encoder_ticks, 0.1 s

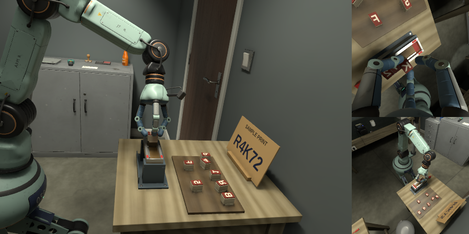R joints -2 1 103 -30 66 160, 424 -95 140, 4 -44 -90, -82 -52 22, 31, tips 0 -25 146, 17 10 145, -23 13 147. Torso joints 118. Base. Camera 385 -788 458, 14 93 -35, 99 -10 12
2021,2055,3218,1711,2799,3869,31,0,-25,146,17,10,145,-23,13,147,118,0,0,2048

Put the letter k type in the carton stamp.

2021,2057,3216,1710,2801,3873,16,0,-21,145,17,10,145,-19,7,145,118,0,0,2048
